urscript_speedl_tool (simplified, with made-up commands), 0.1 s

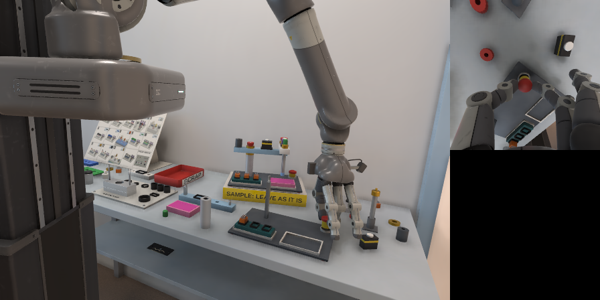R 296 333 718, 1 100 -6, 13 -6 -99, 23, tips 0 -24 175, 30 95 176, 0 22 177, -30 99 175. Base. Camera 385, 1 21 98, 100 -4 0

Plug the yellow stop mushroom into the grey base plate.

speedl(in_tool([-0.003, -0.007, 0.028, 0.00, 0.00, 0.00]), a=5)
rq_move(242)
set_thumb([0.000, 0.000, 0.000])
set_index([0.000, 0.000, 0.000])
set_middle([0.000, 0.000, 0.000])
set_ring([0.000, 0.000, 0.000])
set_base([0.000, 0.000, 0.00])
